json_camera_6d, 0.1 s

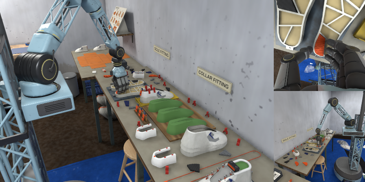R -129 -20 1551, 3 90 44, 62 32 -71, 41, tips 0 -33 176, 30 31 178, 0 31 178, -30 31 178. Base. Camera 717, -3 -90 -44
{"arm": {"position": [-0.129, -0.020, 1.551], "rotation": [0.781, -0.294, 0.551, 0.624, 0.323, -0.711], "gripper": 0.041, "thumb": [0.000, -0.033, 0.176], "index": [0.030, 0.031, 0.178], "middle": [0.000, 0.031, 0.178], "ring": [-0.030, 0.031, 0.178]}, "base": [0.000, 0.000, 0.000]}

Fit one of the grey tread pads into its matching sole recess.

{"arm": {"position": [-0.128, -0.032, 1.545], "rotation": [0.781, -0.294, 0.551, 0.624, 0.324, -0.711], "gripper": 0.042, "thumb": [0.000, -0.033, 0.176], "index": [0.030, 0.031, 0.178], "middle": [0.000, 0.032, 0.178], "ring": [-0.030, 0.031, 0.178]}, "base": [0.000, 0.000, 0.000]}
